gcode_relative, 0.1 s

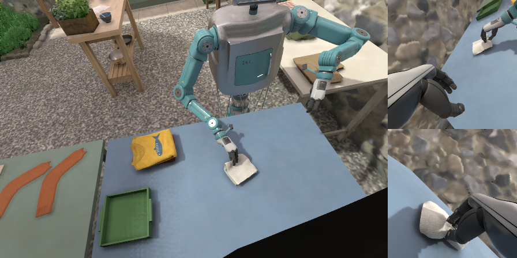R 534 -238 36, 58 9 -81, 80 13 59, 4, tips 6 29 124, 21 45 124, 1 51 128. L 439 162 203, 4 -3 -100, -83 56 -5, 36, tips 15 -21 124, 21 -72 125, 4 -73 125. Base. Camera 948 -444 938, -60 4 -80, 23 97 -12

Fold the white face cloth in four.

T1 G91 G1 X-2.9 Y-2.2 Z-0.4 A-0.1 B0.2 C0.1 S0.0
